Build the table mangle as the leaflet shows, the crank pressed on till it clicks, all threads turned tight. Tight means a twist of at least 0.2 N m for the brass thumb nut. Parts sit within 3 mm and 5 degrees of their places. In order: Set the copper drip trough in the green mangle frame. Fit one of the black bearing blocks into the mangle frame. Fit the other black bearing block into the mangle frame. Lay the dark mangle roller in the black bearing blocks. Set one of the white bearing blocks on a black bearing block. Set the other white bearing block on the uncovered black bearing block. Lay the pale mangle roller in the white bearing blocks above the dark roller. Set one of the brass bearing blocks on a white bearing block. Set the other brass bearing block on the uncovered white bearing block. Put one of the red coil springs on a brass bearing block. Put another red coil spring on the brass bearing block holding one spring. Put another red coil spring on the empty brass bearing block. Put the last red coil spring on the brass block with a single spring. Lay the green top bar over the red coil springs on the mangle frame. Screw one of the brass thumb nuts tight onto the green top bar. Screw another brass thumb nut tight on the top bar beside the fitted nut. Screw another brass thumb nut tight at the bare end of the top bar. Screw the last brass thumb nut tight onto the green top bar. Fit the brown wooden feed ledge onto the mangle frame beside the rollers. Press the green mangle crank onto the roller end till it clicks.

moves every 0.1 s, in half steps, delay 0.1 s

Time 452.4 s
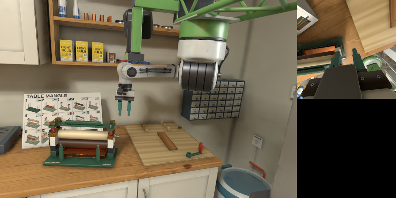C514 R478580485500600500599500511034e567518488

R579532572500460500500
R579532572500462500508
R579534572502462499500
R578536570502462499500e547502477
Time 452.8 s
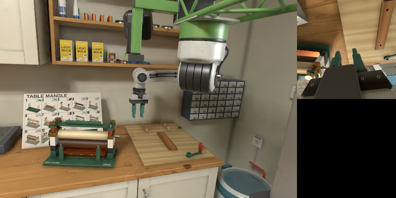C514 R495587500499600500592501539034e581520482

R577538568499462498500
R576540571500462500500
R574544570500462500500
R575544569502464499500e524510484
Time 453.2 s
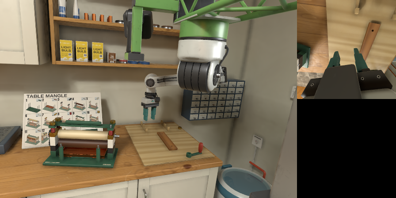C514 R511596515499600499578501563042e589522478

R575540569502464499500e517506488
R575536569502462499500e510508493
R575528569500462500500e505506496
R578520570500462500500e503504497
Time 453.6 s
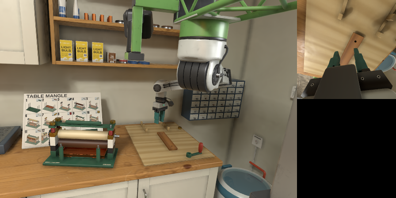C514 R527604530499600500558501581042e591523476

R579512572502462499500e497502503
R577512573502460499500e491506505
R576516571502460499500e484510509
R578522570502462499500e475516514
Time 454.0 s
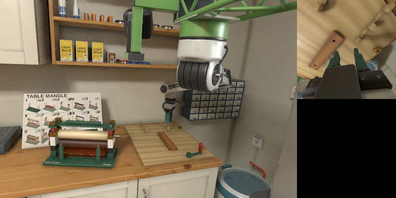C514 R542607544499600500537501593042e590524477

R578526570502462499500e465522517
R573528568500464500500e448526522
R562526560500468500500
R548520548502474499500
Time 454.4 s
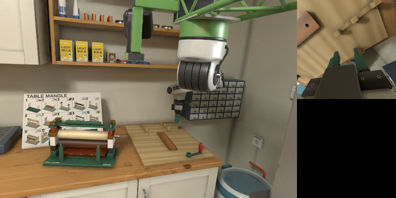C514 R560613560499600499507501600042e579530482

R527512527501484498500
hold
R498498501502500499500
R500498500
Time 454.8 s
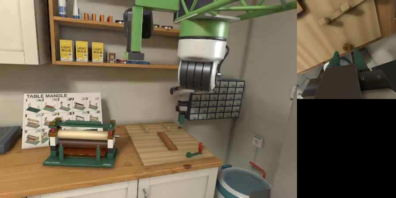C514 R565616565500600499498501600042e574532483

hold
R498500501
R498502499
R499508498
